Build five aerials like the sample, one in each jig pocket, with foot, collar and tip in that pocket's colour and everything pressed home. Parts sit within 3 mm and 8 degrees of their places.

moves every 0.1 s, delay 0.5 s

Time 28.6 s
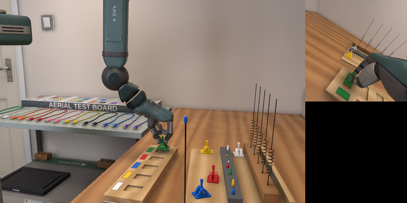C511 R506570462510597521596497471000t515537624i516554625m507544567e468432456

R500507500
hold
R500502500
hold
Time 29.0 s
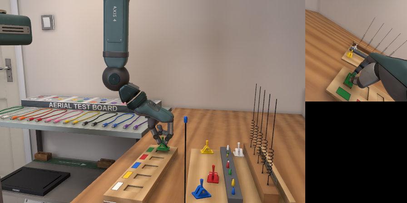C511 R506571462508597521596499471000t516536624i516554625m507544568e468433456

hold
Ri500498499
Rt500501500i500499500
Rt500499500i500501500
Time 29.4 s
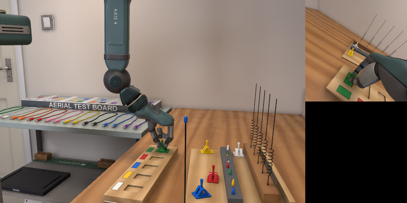C511 R506573462507598521596499471000t515536624i516554625m507544568e469435456

Rt500497500i500503500
Rt500495500i499505500
Rt500486500i499516500m500500502
Rt500486500i499518500
Rt500493500i499510500m500500502
Rt500499500m500500502
Ri500498500m499500504
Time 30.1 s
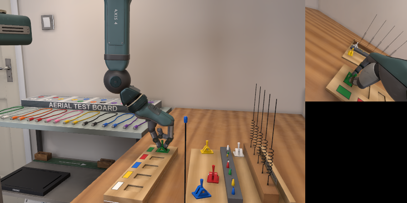C511 R506573462507598521596499471004t515532624i516558625m507544568e469435456

Rm499499503
Rm500500502
R500499500m500500502
R500491500
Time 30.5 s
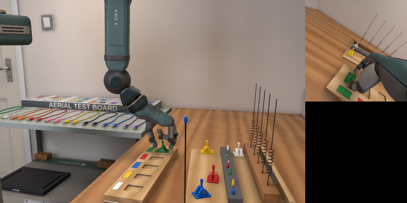C511 R506573462507598521596499471020t515523624i515571625m507544571e469435456

R500482499
R504480493499500499500
R510482486498501498500
R519490474496501497500
R525498464494501496500
